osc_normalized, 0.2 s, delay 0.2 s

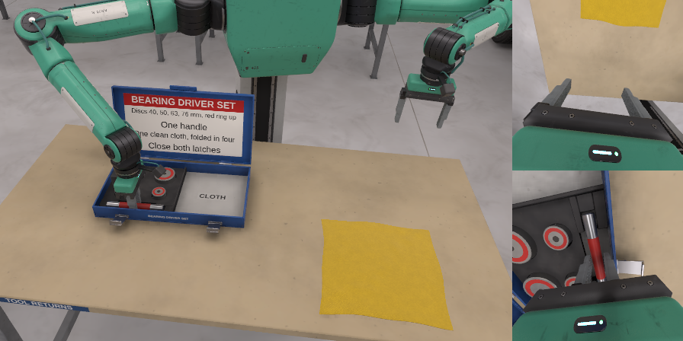R 388 -459 32, 0 -1 -100, 97 -25 0, 23. L 428 314 269, -1 0 -100, -38 -93 0, 99. Base. Camera 1269 -311 876, -75 16 -65, 19 98 3

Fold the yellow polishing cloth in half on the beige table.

[0.049, 0.094, 0.205, 0.014, 0.002, 0.001, 0.58, 0.256, -0.028, -0.170, -0.016, 0.031, 0.365, -0.49, 0.000, 0.000, 0.000]
